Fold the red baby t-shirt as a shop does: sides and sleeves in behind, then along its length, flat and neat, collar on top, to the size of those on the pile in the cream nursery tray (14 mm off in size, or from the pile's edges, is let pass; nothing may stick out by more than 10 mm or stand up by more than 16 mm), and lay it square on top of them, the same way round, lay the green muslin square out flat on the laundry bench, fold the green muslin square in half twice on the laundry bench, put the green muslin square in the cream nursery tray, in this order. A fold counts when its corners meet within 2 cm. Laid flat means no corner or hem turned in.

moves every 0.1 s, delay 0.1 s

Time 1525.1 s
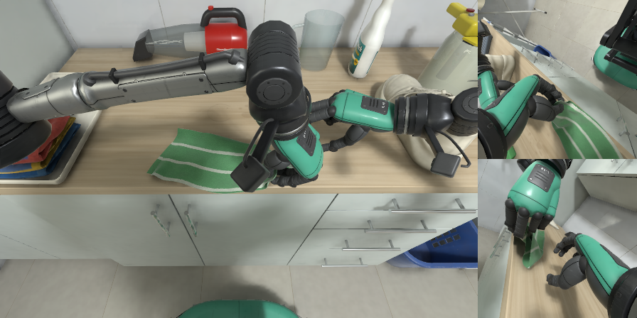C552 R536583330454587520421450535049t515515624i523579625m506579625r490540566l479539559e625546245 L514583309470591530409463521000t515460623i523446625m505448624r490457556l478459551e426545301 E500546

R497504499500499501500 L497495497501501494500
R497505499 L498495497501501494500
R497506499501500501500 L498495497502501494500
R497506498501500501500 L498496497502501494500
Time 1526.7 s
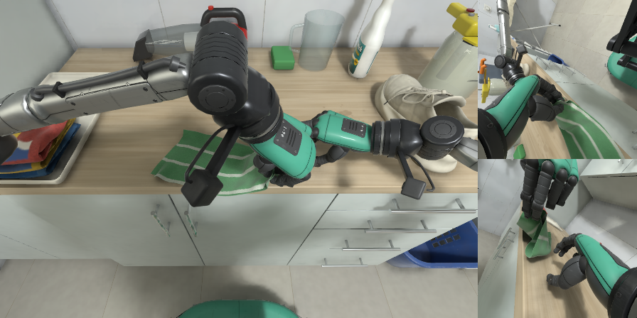C552 R530593328450584520422446532049t515515624i523579625m506579625r490540566l479539559e623554246 L513580307488593534405479524000t515460623i523446625m505448624r490457556l478459551e415548296 E500546

hold
hold
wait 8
R502498499 L500500501
R504496499 L500500503500500501500
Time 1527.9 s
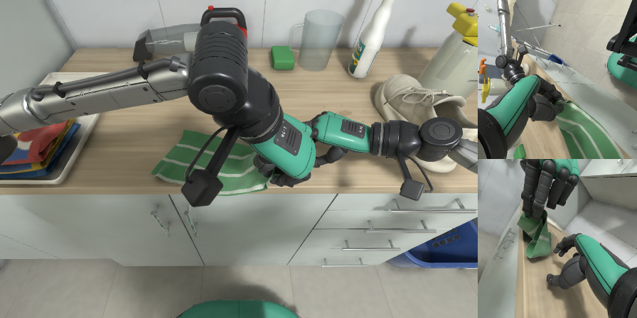C552 R530593328449584520422446532049t515515624i523579625m506579625r490540566l479539559e623554246 L513580307488593534405479524000t515460623i523446625m505448624r490457556l478459551e415548296 E500546

R505496500500501500500 L501500504
R506495500 L501500504499499502500
R507494500500501500500 L501501505499499502500
R507495500 L502501505499500502500
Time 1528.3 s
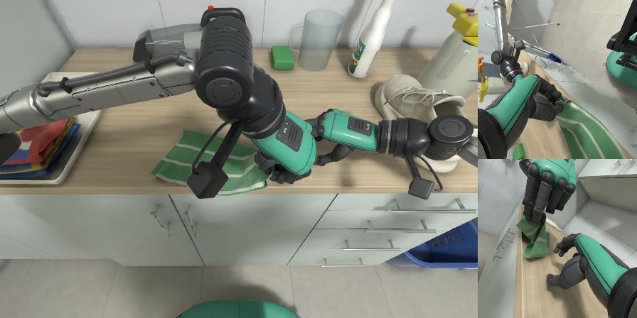C552 R533591328450584521423445532049t515515624i523579625m506579625r490540566l479539559e624552245 L513580308486593533405477523000t515460623i523446625m505448624r490457556l478459551e417548297 E500546

R506495500500501500500 L502501504499500502500
R506495501 L502501504499499502500
R506495500500501500500 L501501504499499503500
R505497500 L501502504499500503500
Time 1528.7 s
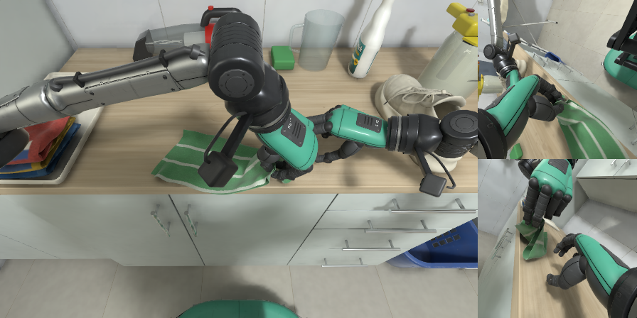C552 R536589328450584522423445533049t515515624i523579625m506579625r490540566l479539559e625549244 L514581310482593531406475523000t515460623i523446625m505448624r490457556l478459551e419547298 E500546

L502502502499500502500
R501499500 L502502502
L501502501501500501500
L501503501
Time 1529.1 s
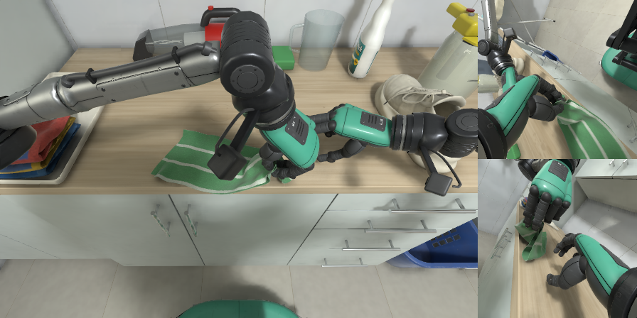C552 R537588328450584522423445534049t515515624i523579625m506579625r490540566l479539559e625548243 L514582311480593530407472523000t515460623i523446625m505448624r490457556l478459551e421547299 E500546

L502503500501500501500
L503504500501500502500
L503504500
L503504500501500501500
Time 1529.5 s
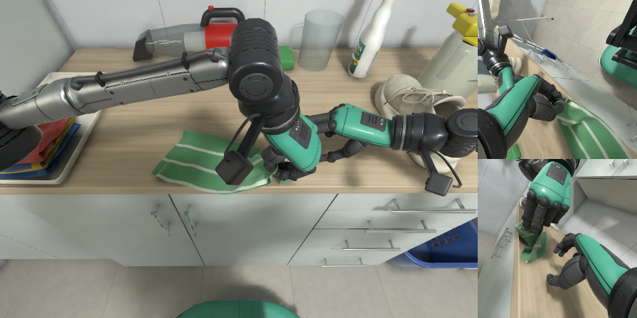C552 R537588328450584522423446534049t515515624i523579625m506579625r490540566l479539559e625548243 L515583312477592532407469523000t515460623i523446625m505448624r490457556l478459551e423547299 E500546

L503504500501501501500
L503504499501501501500
L503504499501500501500
L503505499501500501500
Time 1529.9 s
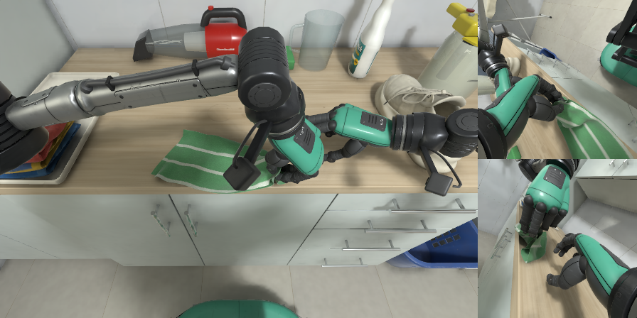C552 R537588328450584522423446534049t515515624i523579625m506579625r490540566l479539559e625548243 L517585312476591533408468523000t515460623i523446625m505448624r490457556l478459551e425547300 E500546

L503504499
L502503498
L502503499501500501500
L502503499
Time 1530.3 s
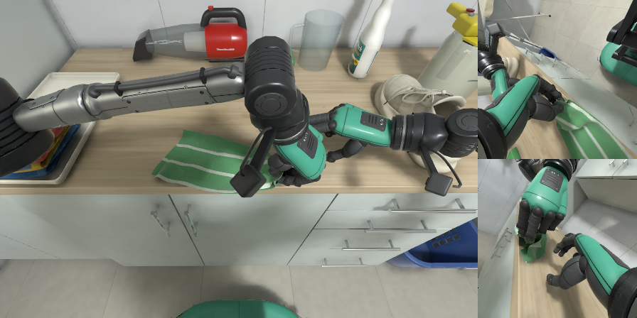C552 R537588328450584522423446534049t515515624i523579625m506579625r490540566l479539559e625548243 L518587311475591534408467523000t515460623i523446625m505448624r490457556l478459551e426548300 E500546

hold
hold
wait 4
L499500498500501500500
L498500496499501499500
